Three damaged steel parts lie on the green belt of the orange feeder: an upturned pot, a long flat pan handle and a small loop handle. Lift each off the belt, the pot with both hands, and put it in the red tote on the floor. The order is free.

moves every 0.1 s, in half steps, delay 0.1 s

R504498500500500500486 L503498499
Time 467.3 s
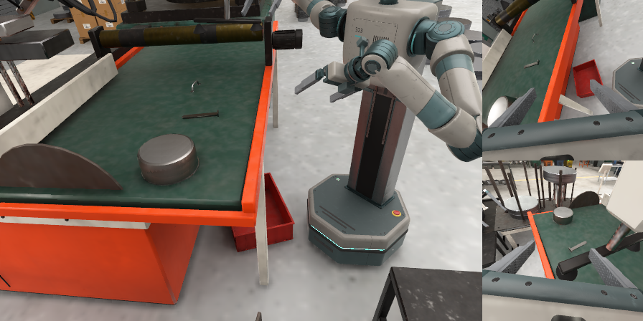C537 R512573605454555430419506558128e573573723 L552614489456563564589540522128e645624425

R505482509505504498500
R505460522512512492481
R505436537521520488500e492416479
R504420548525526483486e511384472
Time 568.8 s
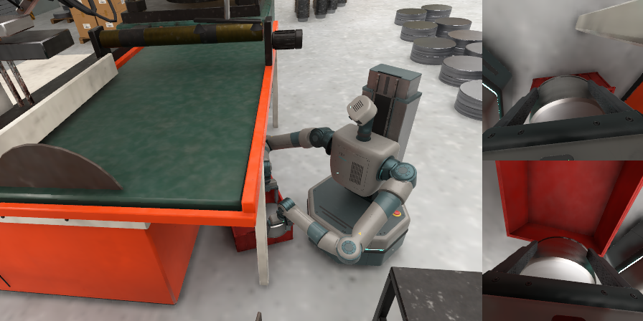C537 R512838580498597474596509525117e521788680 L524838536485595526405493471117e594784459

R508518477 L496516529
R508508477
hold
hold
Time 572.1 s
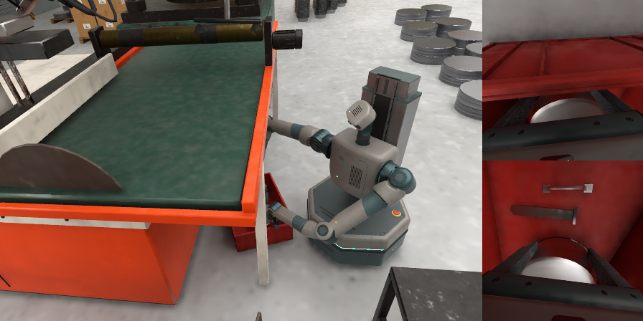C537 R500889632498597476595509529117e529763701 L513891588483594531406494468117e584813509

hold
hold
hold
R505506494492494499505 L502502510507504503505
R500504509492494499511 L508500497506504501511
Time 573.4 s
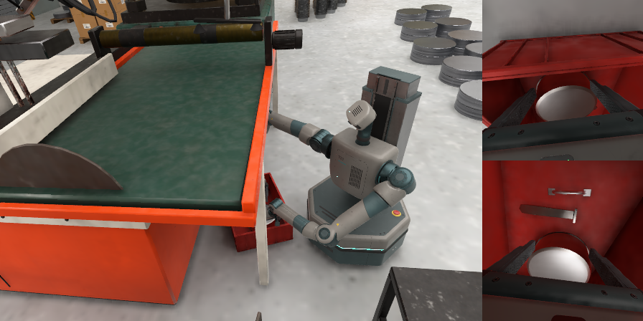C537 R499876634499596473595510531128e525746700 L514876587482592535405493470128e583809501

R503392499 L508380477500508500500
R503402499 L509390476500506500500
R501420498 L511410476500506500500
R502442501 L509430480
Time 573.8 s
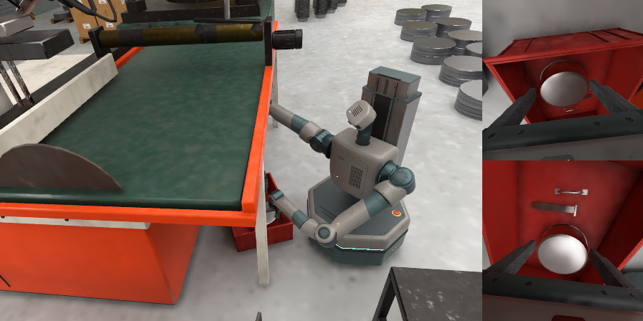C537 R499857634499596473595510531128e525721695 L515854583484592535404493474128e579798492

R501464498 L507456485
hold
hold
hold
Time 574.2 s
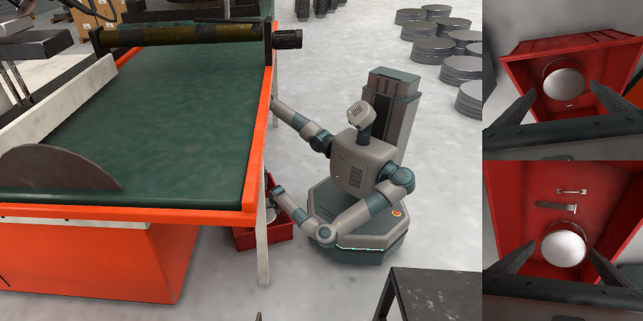C537 R499851634499596473595510531128e526717694 L516847581484592536403493475128e578796490

R502498501
hold
L500498500
hold
R499498497 L496498498
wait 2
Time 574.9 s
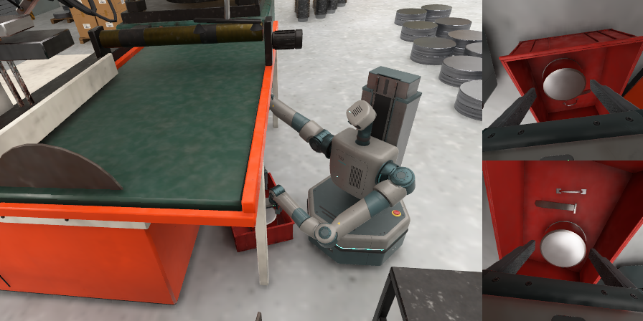C537 R499851634499596473595509531128e526717694 L516847581484592536403493476128e578795490

hold
hold
hold
hold
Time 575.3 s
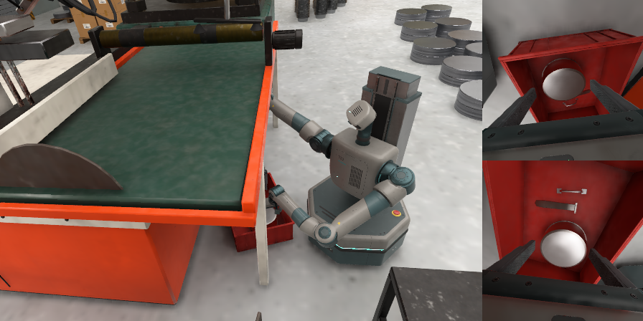C537 R499851634499596473595509531128e526717694 L516847581484592536403493476128e578795490

hold
hold
hold
hold
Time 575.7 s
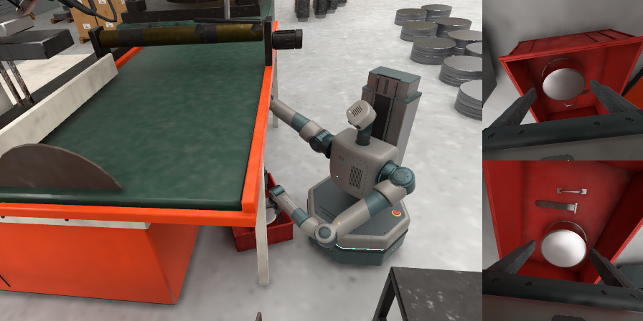C537 R499851634499596473595509531128e526717694 L516847581484592536403493476128e578795490

done
